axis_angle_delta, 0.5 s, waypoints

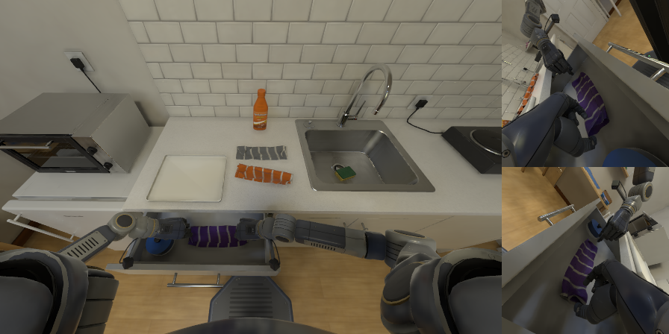R 315 20 829, 25 4 -97, 1 100 4, 22, tips 15 21 125, 15 72 125, 6 43 74, -10 40 66, -22 39 60. L 318 277 830, 25 -4 -97, 1 100 -4, 22, tips 15 -21 125, 15 -73 125, 6 -44 74, -10 -40 66, -21 -39 60. Base. Head 0 52. Camera 108 1 1540, 62 0 -78, 0 -100 0

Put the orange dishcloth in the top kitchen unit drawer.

right position: -1.3 -1.0 10.8; rotation: -0.06 1.00 -0.03 1.4; gripper: 2.2; thumb: 0.0 0.0 -0.1; index: 0.0 0.0 0.0; middle: 0.0 0.0 0.0; ring: -0.1 0.0 0.0; little: 0.0 0.0 0.0
left position: -1.3 -2.3 11.3; rotation: -0.15 0.99 -0.04 1.0; gripper: 2.2; thumb: 0.0 0.0 0.0; index: 0.0 0.0 0.0; middle: 0.0 0.0 0.0; ring: 0.0 0.0 0.0; little: 0.0 -0.1 0.0
base: 0.0 0.0 0.0
